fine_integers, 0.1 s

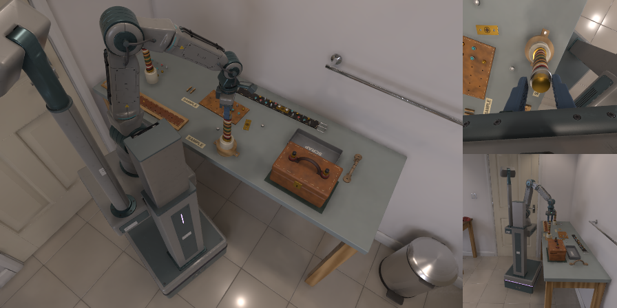R -46 -353 245, -1 1 -100, -65 76 1, 35. Base. Camera -650 170 1118, 42 -38 -82, -64 -77 3
-4588,-35276,24532,10960,-29407,-200,3523,0,0,0

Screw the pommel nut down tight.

-4501,-35321,24525,10960,-29407,-200,1423,-2,0,-2
